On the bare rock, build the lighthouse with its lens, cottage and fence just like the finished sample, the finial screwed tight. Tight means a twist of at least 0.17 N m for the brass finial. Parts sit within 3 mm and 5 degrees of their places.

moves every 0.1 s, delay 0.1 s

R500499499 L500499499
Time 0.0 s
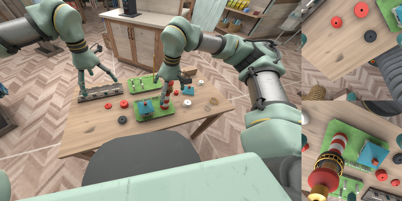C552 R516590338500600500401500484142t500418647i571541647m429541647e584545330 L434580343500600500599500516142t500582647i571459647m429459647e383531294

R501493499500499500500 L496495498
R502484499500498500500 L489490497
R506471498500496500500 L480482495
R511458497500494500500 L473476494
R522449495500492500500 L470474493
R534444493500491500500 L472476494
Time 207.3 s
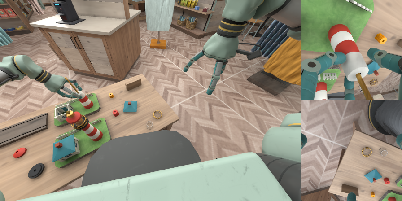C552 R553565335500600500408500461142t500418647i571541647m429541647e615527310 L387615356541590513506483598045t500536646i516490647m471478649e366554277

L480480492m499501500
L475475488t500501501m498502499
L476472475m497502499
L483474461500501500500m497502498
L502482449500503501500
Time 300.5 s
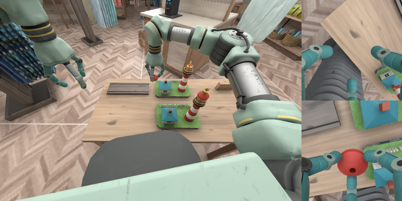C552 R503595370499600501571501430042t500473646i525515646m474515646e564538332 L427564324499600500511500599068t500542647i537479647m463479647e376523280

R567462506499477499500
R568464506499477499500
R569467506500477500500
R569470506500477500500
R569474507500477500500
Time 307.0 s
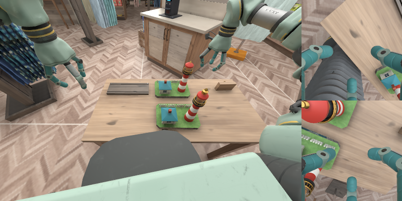C552 R584583376500600499599500488058t500463646i532518646m468519647e612530311 L429566327499600500511500599068t500542647i537479647m463479647e378526282

R522534483501500500500
R514524488
R508513493
hold
hold
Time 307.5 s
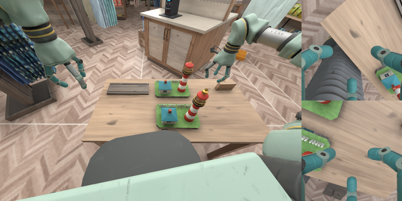C552 R593596370500600500599500488058t500463646i532518646m468519647e621538305 L429566327499600500511500599068t500542647i537479647m463479647e378526282

hold
hold
B499498502
B496491508
B492481518
B487471527
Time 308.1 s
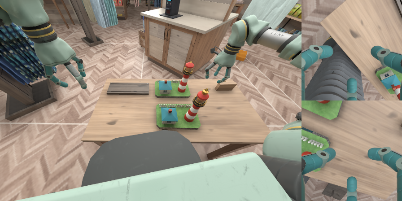C552 R594596370500600500599500488058t500463646i532518646m468519647e622538304 L429566327499600500511500599068t500542647i537479647m463479647e379525281

B483461536
B479452543
B477445550
B475440555
B474436559
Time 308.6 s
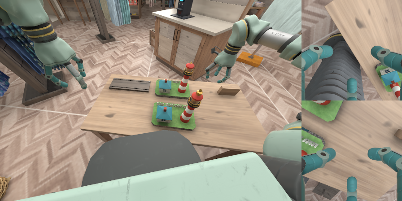C552 R596594369500600500599500489058t500463646i532518646m468519647e624536304 L431565324499600500510500599068t500542647i537479647m463479647e381524279

B473433561
B473433561
B474434560
B475437558
B476441554
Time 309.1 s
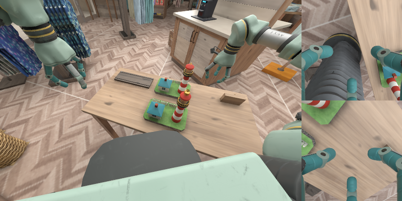C552 R592595370500600500599500490058t500463646i532518646m468519647e621536306 L428565323499600500509500600068t500542647i537479647m463479647e378524278

B478448548
B481456540
B485465532
R497498499 B489475523
B493485514
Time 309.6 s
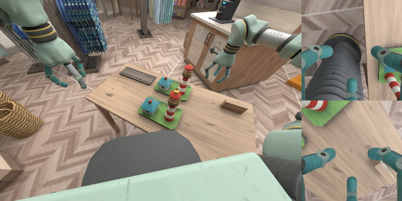C552 R592592370499600500599501489058t500463646i532518646m468519647e620533306 L428561326499600500510500599068t500542647i537479647m463479647e376521281

hold
hold
hold
hold
hold
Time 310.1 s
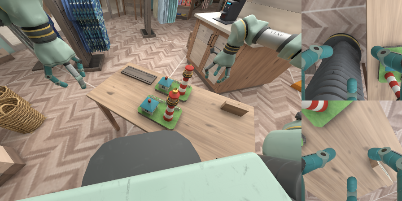C552 R591596364500600500599500487058t500463646i532518646m468519647e619537298 L426566322499600500512500599068t500542647i537479647m463479647e375525277

R509501496t500502500i498499500m502499500 L501498498
R516504495t500510500i491495500m509494500
R527509492t500502500i497498500m503498500
R536513490t500506499i492495498m509495498
R547518487t500505500i496498500m504498500
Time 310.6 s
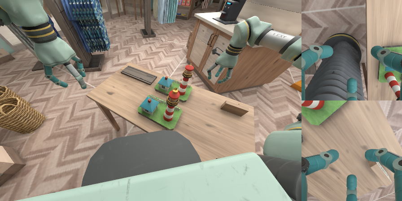C552 R595597363499600500599501487048t500468646i528516646m472516647e621538296 L427566321499600500512500599068t500542647i537479647m463479647e375525277

R555522485t500504500
R561525483t500503501i498499501m502499501
R564527482t500503499i496498499m504497499
R564529482t500509497i490494496m511494496
R564530482t500502499i498499499m503498499
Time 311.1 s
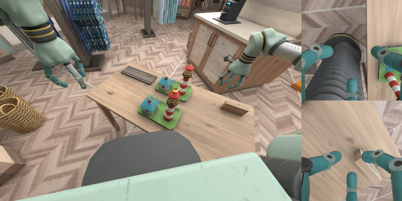C552 R616606358499600500599501487036t500474646i522513646m478513646e628543288 L426566322499600500512500599068t500542647i537479647m463479647e375525277

R562532482t500498501i502501501m497502501
R561534483t500496502
R559537484i503502502
R555539485501501499500
R547539487
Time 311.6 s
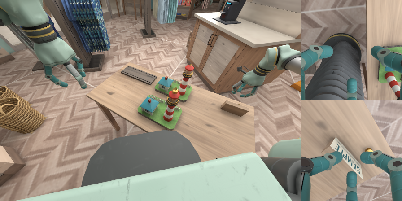C552 R640619352499600500599501487034t500475646i521512646m478512646e631549282 L426566322499600500512500599068t500542647i537479647m463479647e375525277

R537537489
R525533492
R514527495
R507517497
hold
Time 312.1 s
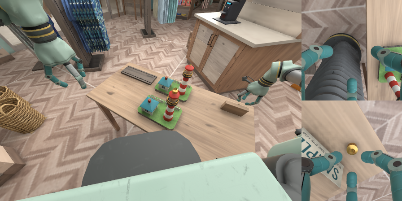C552 R654633348499600500599501486035t500475646i522513647m478513646e630555284 L426566322499600500512500599068t500542647i537479647m463479647e375525277

hold
hold
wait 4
R498497499
hold
hold
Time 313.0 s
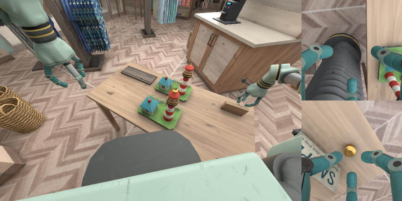C552 R655636348500600501599500486035t500475646i522513647m478513646e630556284 L426566322499600500512500599068t500542647i537479647m463479647e375525277

hold
hold
R497503499499500500500
R495508500
R495514500
R496518500
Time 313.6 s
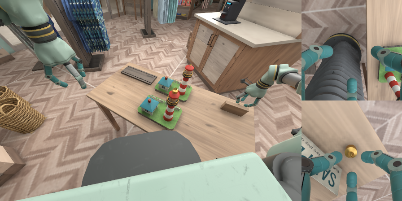C552 R654637348500600500599500486035t500475646i522513647m478513646e630556285 L426566322499600500512500599068t500542647i537479647m463479647e375525277

R498520499
R499521499
R500518498
R499515499
hold
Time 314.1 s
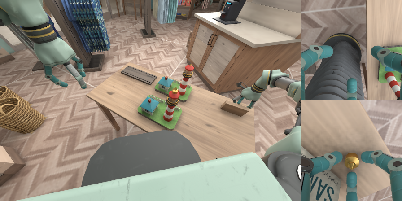C552 R653645348500600499599500486035t500475646i522513647m478513646e628560287 L426566322499600500512500599068t500542647i537479647m463479647e375525277

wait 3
Ri501500500
hold
Rt500504500i497498500m503498500
R499499498t500510500i492495500m509495500
Rt500504498i494496498m506497498
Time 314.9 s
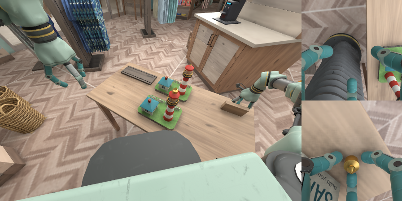C552 R654647348500600500599500486034t500475646i521513646m478513646e627561288 L426566322499600500512500599068t500542647i537479647m463479647e375525277

Rt500509496i487492494m512493494
R499498498t500512494i485491491m516491491
R498491499i487493493m514492493
R497483501500499500500i487494494
R492472504500497500500m513491493
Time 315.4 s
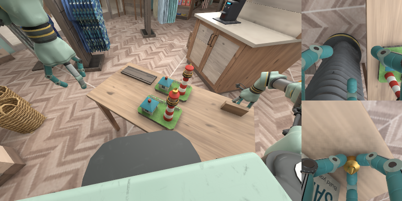C552 R653647348500600499599500486019t500483645i515508644m485509645e627561288 L426566322499600500512500599068t500542647i537479647m463479647e375525277

R487463509500495500500t500510496
R479453514500492500500
R472446518500490500500
R465441520500488500500
R461439521500487500500e493472511 Le501501502
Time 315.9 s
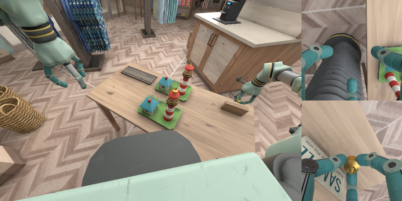C552 R650636351500600500600500492019t500483645i514508645m485509645e628555287 L426566322499600500512500599068t500542647i537479647m463479647e375525277

R457439521500486500500
R454439521500486500500
R451441520500486500500
R448443519500486500500
R446446518500486500500m513490493
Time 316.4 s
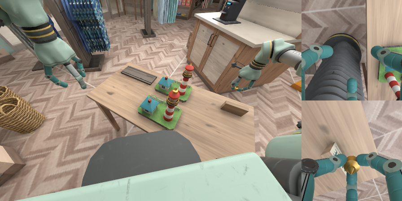C552 R633612361500600500599500511019t500483645i514508645m485509645e626545290 L426566322499600500512500599068t500542647i537479647m463479647e375525277

R444448516500486500500
R441450515500486500500
R438452513500486500500
R436456512500486500500
R433459510500486500500
